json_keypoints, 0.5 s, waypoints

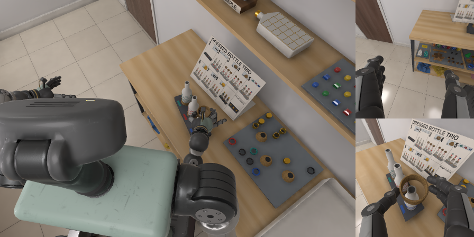R 470 -210 257, 82 -5 -57, 2 -99 12, 61, tips 0 -41 145, 23 34 146, 0 38 147, -23 99 132. L 565 576 172, 69 -46 -56, -58 -81 -6, 126, tips 0 76 145, 23 -74 146, 0 -73 147, -23 -74 147. Base. Camera 9 -179 1155, 42 9 -90, 15 -99 -3
{"right": {"points": [371.3, -204.4, 324.8, 469.1, -170.1, 252.0, 470.9, -250.6, 261.6], "thumb": [0.0, -41.2, 145.2], "index": [23.0, 34.3, 146.4], "middle": [0.0, 37.6, 147.1], "ring": [-23.0, 99.1, 132.3]}, "left": {"points": [482.1, 630.6, 240.0, 522.3, 516.8, 168.1, 607.5, 635.2, 176.7], "thumb": [0.0, 75.5, 145.1], "index": [23.0, -73.9, 146.5], "middle": [0.0, -73.3, 147.0], "ring": [-23.0, -74.5, 146.5]}, "base": [0.0, 0.0, 0.000]}

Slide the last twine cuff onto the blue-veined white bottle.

{"right": {"points": [372.7, -198.6, 225.8, 472.4, -167.6, 155.1, 473.8, -244.1, 165.8], "thumb": [0.0, -39.6, 145.1], "index": [23.0, 33.9, 146.5], "middle": [0.0, 35.3, 147.0], "ring": [-23.0, 100.9, 130.7]}, "left": {"points": [482.1, 631.3, 239.5, 522.3, 517.4, 167.7, 607.5, 635.8, 176.3], "thumb": [0.0, 75.5, 145.3], "index": [23.0, -73.9, 146.8], "middle": [0.0, -73.3, 147.2], "ring": [-23.0, -74.1, 146.7]}}
